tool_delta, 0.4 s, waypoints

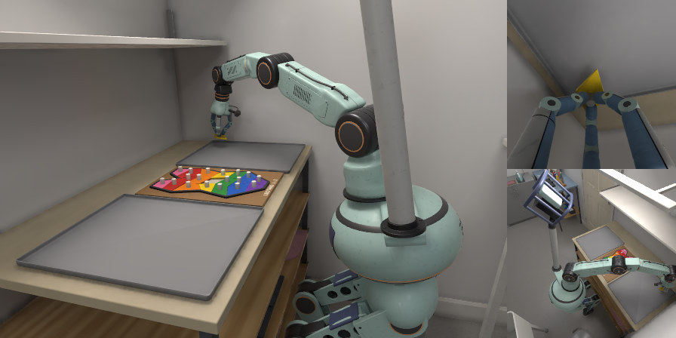R -161 331 1479, -15 97 18, -91 -6 -40, 9, tips 0 -13 146, 10 5 146, -11 6 146. Base. Camera 404, -1 33 95, 100 4 0

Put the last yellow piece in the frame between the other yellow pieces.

R539516489505501520491t500511494i485492491m513493492 B500500500
